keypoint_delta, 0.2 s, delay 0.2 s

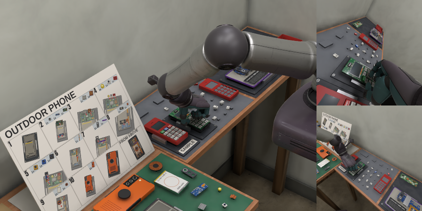R 85 1041 1364, 1 100 1, 69 -1 72, 8, tips 17 30 106, 18 63 106, 7 43 74, -10 40 66, -21 39 60. Base. Camera 1071, -1 58 81, 100 2 0

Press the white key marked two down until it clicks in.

R499516498497499495503500502t500500500i499501504m500500500r500500500l501500499 B500500500
